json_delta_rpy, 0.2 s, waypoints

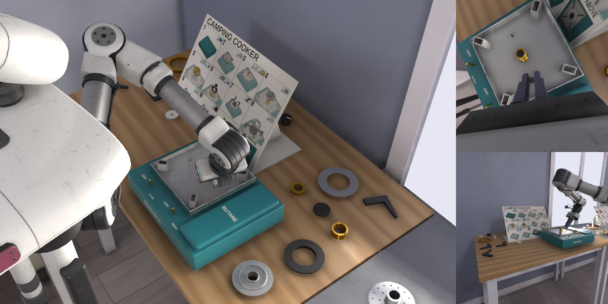R 583 -6 115, 22 45 -87, 90 -44 0, 11. Base. Camera -52 -668 1089, 51 50 -70, 69 -72 -1

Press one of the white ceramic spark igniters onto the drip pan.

{"arm": {"position": {"x": 0.0, "y": 0.0, "z": -9.0}, "grip": 0.00}, "base": {"forward": -0.1, "left": 0.0, "turn_left": 0.0}}
